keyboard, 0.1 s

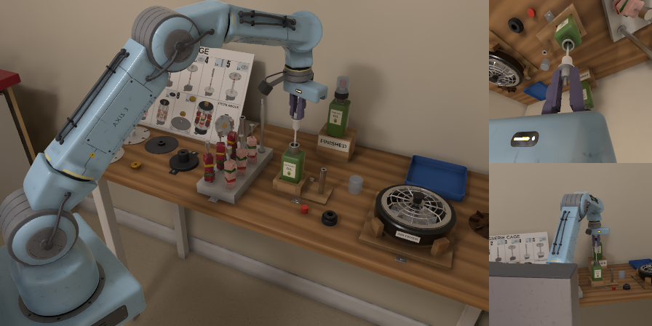R 122 468 913, 0 100 1, -68 0 73, 12. Base. Camera 701, 0 56 83, 100 1 0

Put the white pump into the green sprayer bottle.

> f14 x12
